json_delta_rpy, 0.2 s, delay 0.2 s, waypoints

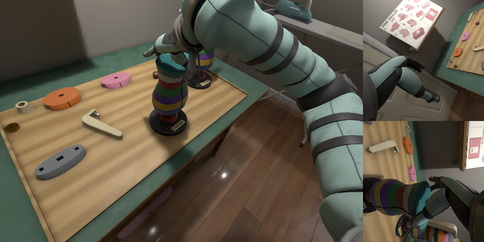R 582 -190 228, 33 -41 -85, 79 61 1, 81, tips 13 -10 102, 22 115 88, 3 83 108. L 423 368 406, 17 -1 -99, -98 9 -17, 74, tips 13 4 104, 18 -83 105, 4 -83 106. Base. Head -24 31. Camera 241 -36 445, 57 -35 -74, -39 -91 13

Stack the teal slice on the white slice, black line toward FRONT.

{"right": {"position": {"x": -7.0, "y": 9.0, "z": 17.4}, "rotation": {"roll": 0.2, "pitch": 0.2, "yaw": 0.0}, "thumb": {"thumb_x": -1.1, "thumb_y": -7.1, "thumb_z": -3.2}, "index": {"index_x": -1.0, "index_y": 2.5, "index_z": -2.4}, "middle": {"middle_x": 0.0, "middle_y": 9.2, "middle_z": -5.0}}, "left": {"position": {"x": -0.2, "y": -0.1, "z": 0.1}, "rotation": {"roll": 0.3, "pitch": -0.1, "yaw": 0.0}, "grip": 0.92, "thumb": {"thumb_x": -0.8, "thumb_y": 0.2, "thumb_z": 0.0}, "index": {"index_x": -0.1, "index_y": 0.4, "index_z": 0.0}, "middle": {"middle_x": 0.0, "middle_y": 0.1, "middle_z": 0.0}}, "base": {"forward": -0.1, "left": 0.5, "turn_left": 0.0}, "head": {"pan": -0.3, "tilt": 0.1}}
